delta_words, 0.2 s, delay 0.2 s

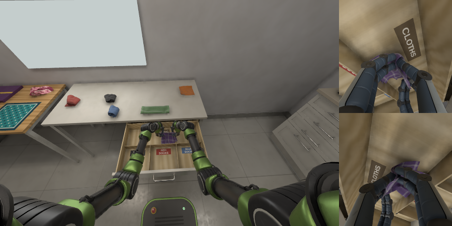R 34 867 529, -22 97 7, 53 18 -83, 0, tips 0 -7 145, 12 7 145, -12 7 147. L -65 867 524, 22 97 10, 45 -18 88, 0, tips 0 10 146, 12 -8 148, -12 -5 148. Base. Head -3 49. Camera 1600, 0 75 66, 100 0 0

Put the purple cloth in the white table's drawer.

R down 26 away 28 tipaway 1 tipleft 1t500513494i500493497m500487494 L down 25 away 28 tipaway 1 open 1t500491497i500508497m500508496 B500500500 E499501
